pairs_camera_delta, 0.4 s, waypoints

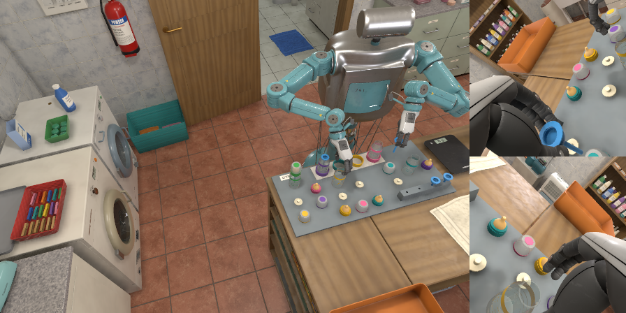R 469 37 1286, 9 63 77, 23 74 -64, 63, tips 15 7 125, 21 86 125, 4 86 125. L 708 -70 1266, 10 64 76, 27 -75 60, 28, tips 15 -25 124, 21 -67 125, 4 -68 125. Base. Camera 2063, -9 -64 -76

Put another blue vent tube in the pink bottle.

R: position x=+6 y=+9 z=+0 rotation rx=-0.1 ry=+0.0 rz=-0.3 grip=-1 thumb thumb_x=+0 thumb_y=+0 thumb_z=+0 index index_x=+0 index_y=+0 index_z=+0 middle middle_x=+0 middle_y=+0 middle_z=+0 | L: position x=-39 y=-57 z=+31 rotation rx=+0.4 ry=+0.1 rz=+0.0 grip=-3 thumb thumb_x=+1 thumb_y=-1 thumb_z=+0 index index_x=+0 index_y=+1 index_z=+0 middle middle_x=+0 middle_y=+0 middle_z=+0
